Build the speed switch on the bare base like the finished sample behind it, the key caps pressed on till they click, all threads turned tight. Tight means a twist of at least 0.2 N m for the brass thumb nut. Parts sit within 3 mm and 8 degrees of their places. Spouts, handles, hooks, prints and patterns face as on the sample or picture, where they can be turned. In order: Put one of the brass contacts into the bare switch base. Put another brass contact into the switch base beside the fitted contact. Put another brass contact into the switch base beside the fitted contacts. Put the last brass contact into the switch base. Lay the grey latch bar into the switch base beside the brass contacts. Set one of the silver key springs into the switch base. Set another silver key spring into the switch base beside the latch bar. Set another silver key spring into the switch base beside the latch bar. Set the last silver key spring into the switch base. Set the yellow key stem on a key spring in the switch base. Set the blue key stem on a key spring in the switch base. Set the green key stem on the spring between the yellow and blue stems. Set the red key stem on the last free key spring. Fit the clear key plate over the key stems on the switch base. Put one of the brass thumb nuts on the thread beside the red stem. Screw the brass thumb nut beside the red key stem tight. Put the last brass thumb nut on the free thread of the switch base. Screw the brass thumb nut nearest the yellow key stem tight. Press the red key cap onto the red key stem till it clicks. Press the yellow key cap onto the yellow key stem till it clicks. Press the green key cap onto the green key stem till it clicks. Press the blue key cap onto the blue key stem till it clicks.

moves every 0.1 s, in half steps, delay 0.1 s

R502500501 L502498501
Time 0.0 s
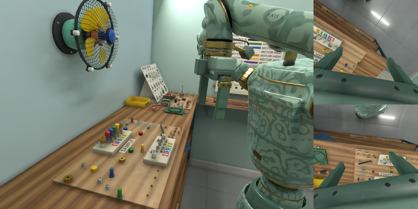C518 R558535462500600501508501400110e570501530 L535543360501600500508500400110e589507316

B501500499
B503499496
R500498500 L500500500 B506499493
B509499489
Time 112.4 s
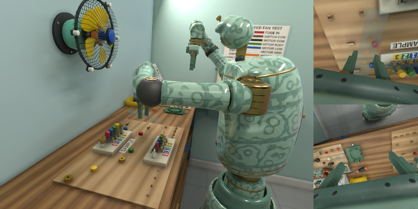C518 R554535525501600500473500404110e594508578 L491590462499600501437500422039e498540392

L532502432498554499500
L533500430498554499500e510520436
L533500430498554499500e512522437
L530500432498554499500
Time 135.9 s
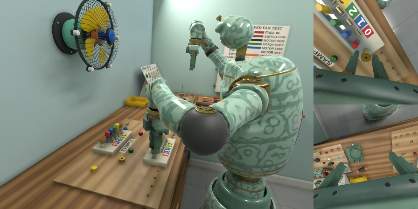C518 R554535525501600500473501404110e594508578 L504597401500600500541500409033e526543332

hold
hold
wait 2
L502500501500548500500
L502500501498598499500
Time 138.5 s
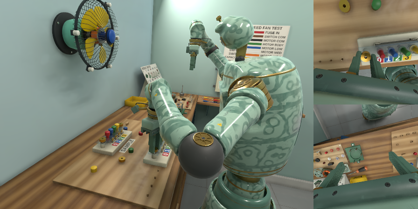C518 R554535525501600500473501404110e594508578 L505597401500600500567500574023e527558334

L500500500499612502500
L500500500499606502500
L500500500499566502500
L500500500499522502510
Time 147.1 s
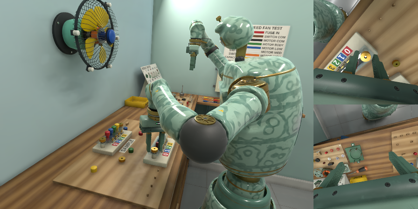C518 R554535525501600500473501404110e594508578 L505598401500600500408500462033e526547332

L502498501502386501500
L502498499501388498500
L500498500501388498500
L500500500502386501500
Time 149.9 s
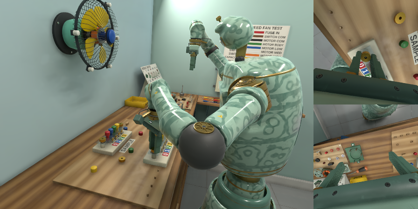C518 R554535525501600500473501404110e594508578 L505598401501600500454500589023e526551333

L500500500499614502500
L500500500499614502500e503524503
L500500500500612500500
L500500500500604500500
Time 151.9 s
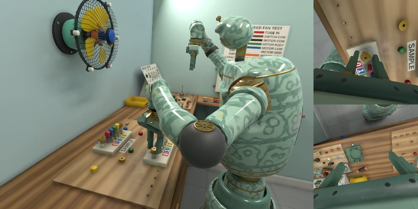C518 R554535525501600500473501404110e594508578 L505598401500600500423500564033e526551333

L500500500500396500500
L500498500500396500500
L502498501502394499500
L502500501502394499500
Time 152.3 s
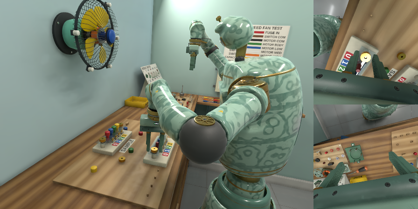C518 R554535525501600500473501404110e594508578 L504598401500600500401500489033e526548332

L501500498500394500500
L500498500500394500500
L502498501502394501500
L502498501502402501500
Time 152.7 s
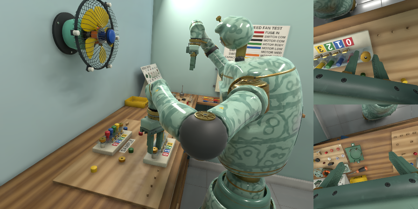C518 R554535525501600500473501404110e594508578 L504598401500600500440500420033e526546332

L500498500501440498500
L500500500501480498467
hold
hold
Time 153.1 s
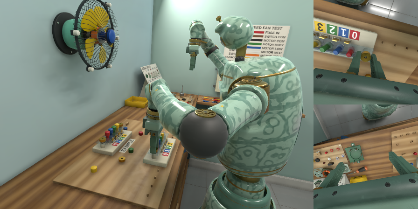C518 R554535525501600500473501404110e594508578 L504598401500600500474500404024e526544332

hold
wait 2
L502500501500538500500
L502500501500574500500
L502500501500572500500
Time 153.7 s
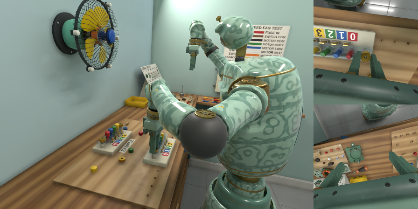C518 R554535525501600500473501404110e594508578 L504598401500600500455500411023e526545332

L502500501499556502500
L502500499499550502500
L502500499500548500500
L502500499498548499500
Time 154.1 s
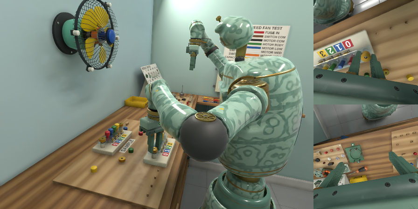C518 R554535525501600500473501404110e594508578 L504598401500600500421500439023e526546332

L502500499498548501500
L502500501499548502500
L502500501499548502500
L501500498499548502500
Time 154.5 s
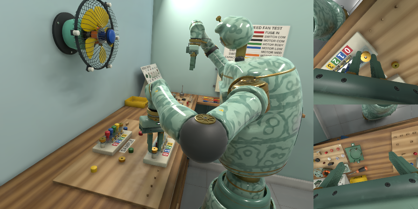C518 R554535525501600500473501404110e594508578 L504598401500600500404500472023e526547332

L502498501500498500500
hold
hold
hold
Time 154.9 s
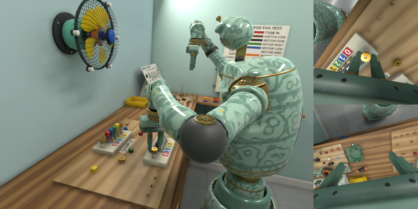C518 R554535525501600500473501404110e594508578 L504598401500600500403500476023e526547332

hold
L500498500500540500500
L500498500499584502500
L500498500499600502500
L500498500499602502500
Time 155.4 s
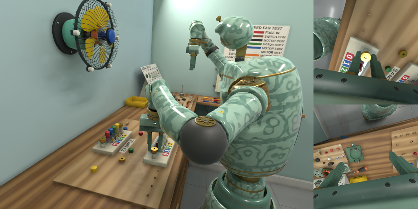C518 R554535525501600500473501404110e594508578 L505598401500600501401500516024e526548332

L500500500499602502500
L500500500499594502500
L500500500499560502500
L500500500500522500500
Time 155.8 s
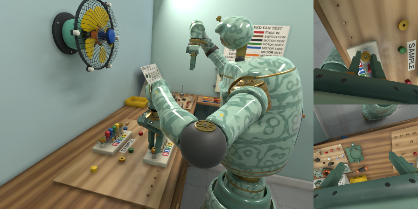C518 R554535525501600500473501404110e594508578 L505598401500600501434500575024e526551332

hold
hold
L500500500500502500510
L500500500500500500509
L499500502500500500500
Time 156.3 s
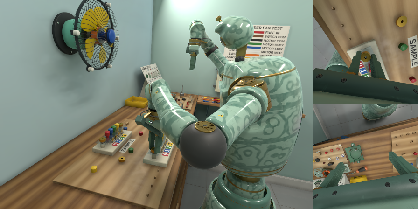C518 R554535525501600500473501404110e594508578 L504598401500600501438500578032e526551332

hold
L502490501
L502478499
L492468498500494500500
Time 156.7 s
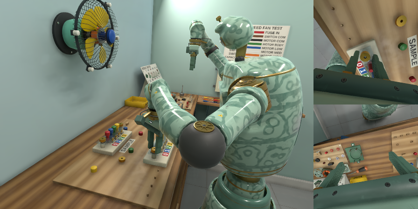C518 R554535525501600500473501404110e594508578 L504597402501600500438500578033e526551333

L480462498500486500500
L454474499500470500500
L426496497500452500500
L407518498500440500500
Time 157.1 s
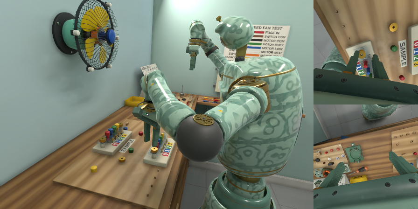C518 R554535525501600500473501404110e594508578 L499590401500600500429500570033e524548334

L403538497500436500500
L418542497499446502500
L442532498499462502500
L469520499501478502500
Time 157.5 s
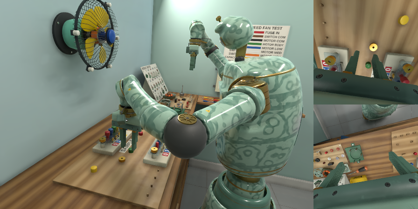C518 R554535525501600500473501404110e594508578 L479597401501600500406501533033e518551340

L488510499
L498504499
hold
hold
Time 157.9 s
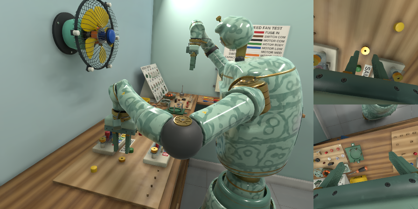C518 R554535525501600500473501404110e594508578 L475600400500600501403500524033e517552342

hold
L503514497
L503526497
L501528498
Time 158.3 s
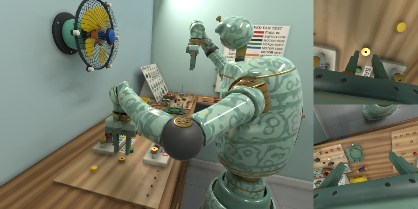C518 R554535525501600500473501404110e594508578 L475602400500600500403500524033e518553342

L501524498
L500520500
L500516500
L502510501
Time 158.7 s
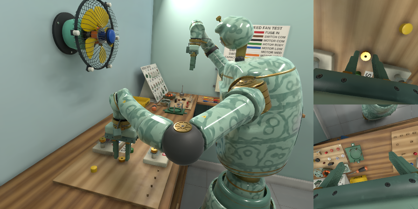C518 R554535525501600500473501404110e594508578 L475608400500600501403500524033e518555342

L502506499500500500467
hold
L500500500
hold
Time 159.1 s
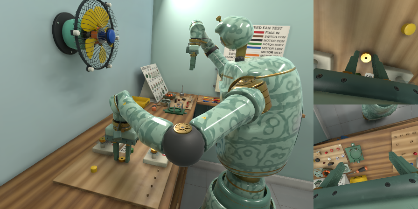C518 R554535525501600500473501404110e594508578 L475609400500600501403500524033e518556342

hold
hold
hold
L502492501
L504480501500498500500
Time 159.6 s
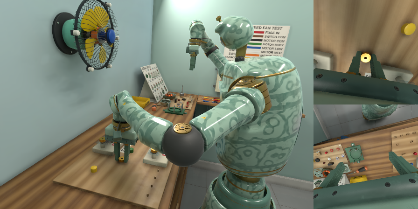C518 R554535525501600500473501404110e594508578 L475609400500600501403500524024e518556342

L512464510500492500500
L523450521500484500500
L536442535500476500500
L547438547501468498500
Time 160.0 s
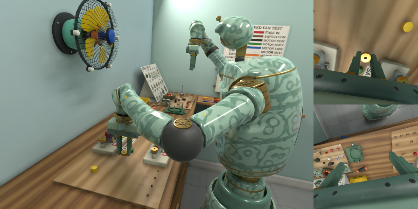C518 R554535525501600500473501404110e594508578 L478602402500600500402500517024e517553342

L553438553501462498500
L557438554501458498500
L558446557501458498500
L558460559501458498500
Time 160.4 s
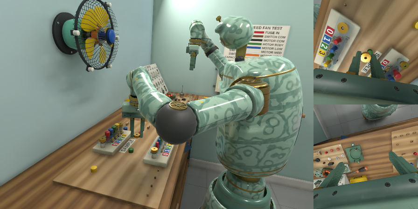C518 R554535525501600500473501404110e594508578 L489588414499600500401499489024e513544346

L560478559501458498500
L560494557501458498500
L558512557500458500500
L557528556502458501500
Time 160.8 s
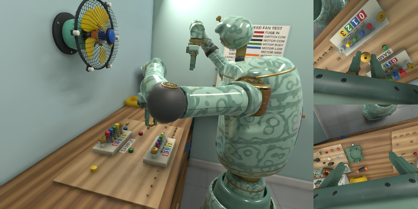C518 R554535525501600500473501404110e594508578 L502583426500600500409500458024e508536355

L551538552502462499500e477514550
L543540544502468499500
L531530530501478498500
L520518518501488498500
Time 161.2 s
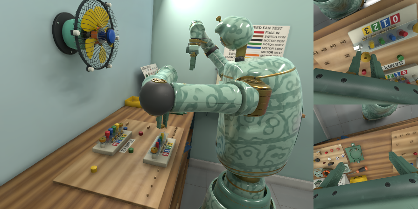C518 R554535525501600500473501404110e594508578 L513591438499600500425499434024e502537366

L508510509502494501500
L502506501
L501502498
hold
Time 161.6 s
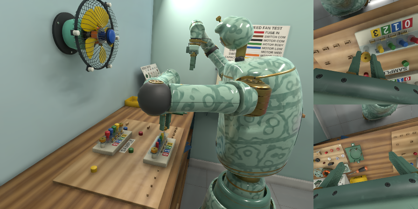C518 R554535525501600500473501404110e594508578 L515594440500600500429500429024e502538369

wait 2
L502500499
L503504497500502500500
L501508496
L501510498
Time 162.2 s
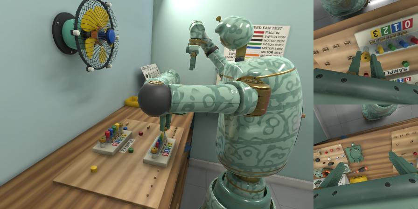C518 R554535525501600500473501404110e594508578 L515594440500600500429500430024e502538368

L502510501
L502510501
hold
hold
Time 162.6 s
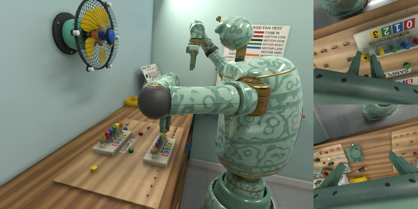C518 R554535525501600500473501404110e594508578 L515597440500600500428500430024e502540368

hold
L500500500500544500500
L500500500500590500500
L500500500500604500500e503536505
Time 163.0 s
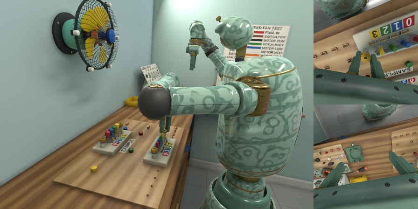C518 R554535525501600500473501404110e594508578 L515597440500600500420500441024e502541368

L500500500499604502500
L500500500499604502500
L500500500499604502500e503534505
L500500500499604502500
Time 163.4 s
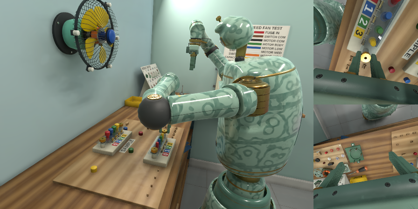C518 R554535525501600500473501404110e594508578 L515597440500600500401500516024e502548368

L502500501499606502500
L502500501499606502500e506536508
L502500501499604502500
L502500501499604502500
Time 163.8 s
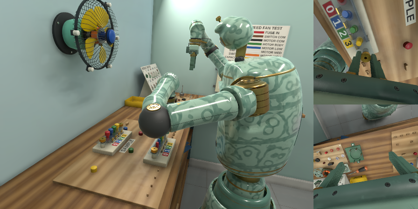C518 R554535525501600500473500404110e594508578 L515597440501600500444500583024e503556370

L502500501500604500500e508536509
L502500501500604500500e507526506
L502500499499604502500e501510502
L501500498499606502500e499506502
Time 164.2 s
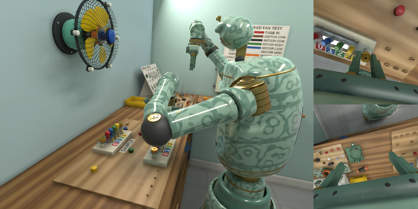C518 R554535525501600500473501404110e594508578 L515597440501600500520500598024e504562371

L501500498500606500500e500500500
L501500498500604500500e500496500
L501500498498604501500e499498502
L501500498498604501500e499500502
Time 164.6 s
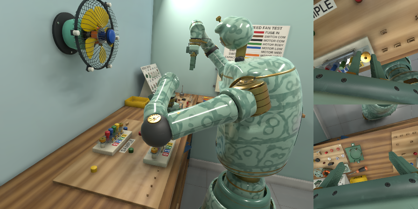C518 R554534525501600500473500404110e594508578 L515597440501600500585499553024e504563371

L501500498499604502500e500496500
L501500498499606502500
L501500498499598502500e500502500
L501500498499560502500
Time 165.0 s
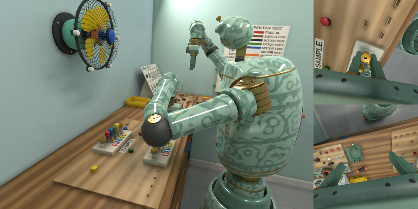C518 R554535525501600500473501404110e594508578 L515597440501600500597499475023e505563372

L499500498499520502510
hold
hold
hold
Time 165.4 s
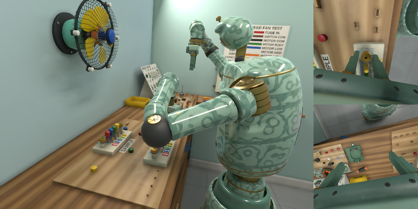C518 R554535525501600500473501404110e594508578 L515597440500600500587500450033e505563371

L502498501500492500500
L502498501500452500500
L500498500500408500500
L500498500500390500500
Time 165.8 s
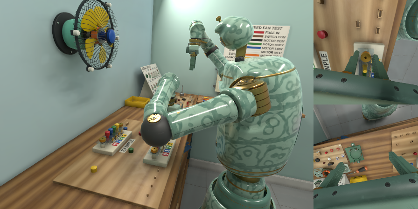C518 R554535525501600500473501404110e594508578 L515597440500600500594500465033e504561371

L502498499502388501500
L502498499502386501500e496468493
L500498500501386498500
L500498500501388498500
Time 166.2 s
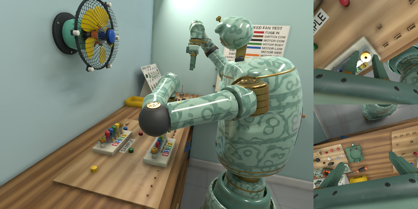C518 R554535525501600500473501404110e594508578 L515597440500600500588500548033e502553369

L502498501502388501500
L502498501502386501500
L500498500500386500500
L500498500501388498500e500472500
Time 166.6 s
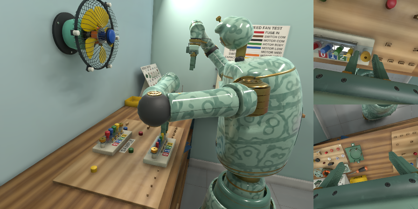C518 R554535525501600500473501404110e594508578 L515597440500600500519500598033e502544368

L502500501502388499500
L502500499500386500500
L502498499500386500500
L500498500500388500500
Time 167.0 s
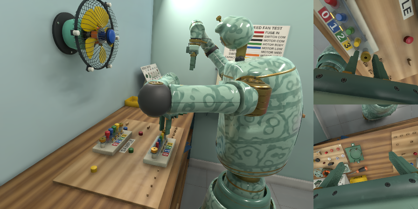C518 R554535525501600500473501404110e594508578 L515597440500600500437500578033e502537369

L500498500502388499500
L500498500502386499500
L500498500501386498500e502474507
L502498501500388500500
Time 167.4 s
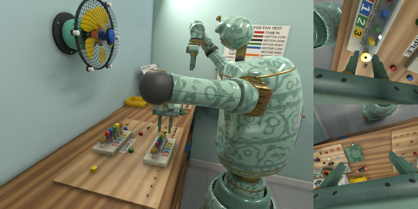C518 R554535525501600500473501404110e594508578 L515597440500600501400500502033e502530369

L502500499500388500500
L502500499501386498500
L500498500502386499500
L500498500502388501500
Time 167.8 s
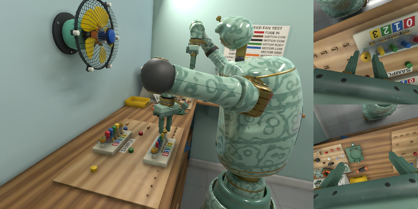C518 R554535525501600500473501404110e594508578 L515597440500600500434500425033e503523371

L502498501500396500500
L502498501500436500500
L501500498500478500467
L501500498
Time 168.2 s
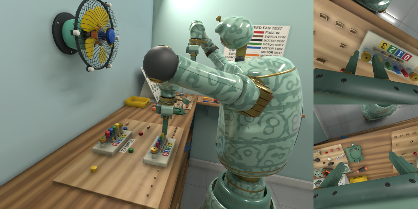C518 R554535525501600500473501404110e594508578 L515597440499600500499500400033e504516373

hold
hold
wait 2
L500500500500548500500
L500500500500596500500
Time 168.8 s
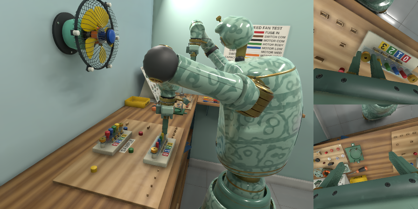C518 R554535525501600500473501404110e594508578 L515597440500600500500500400023e504516373

L500500500500612500500
L500500500500614500500e494540492
L500500500499614502500
L500500500499614502500
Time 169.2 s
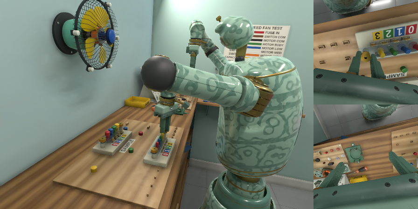C518 R554535525501600500473501404110e594508578 L515597439500600500429500430023e503523370

L500500500498614501500
L499500502499612502500
L502500501499612502500
L502500501499614502500e497538497
